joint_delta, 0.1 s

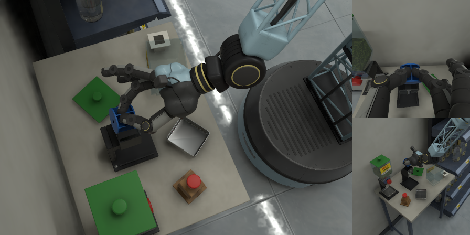R joints 19 36 22 118 21 -35 63, 861 -43 275, 84 -11 -52, -12 -99 2, 0, tips 0 -11 175, 30 95 176, 0 8 177, -30 94 176. Torso joints 583. Camera 926 232 1075, -19 -27 -94, -92 39 8

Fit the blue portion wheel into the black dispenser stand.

R505508505505489487509500t500528484i500500500m500457470r500500500
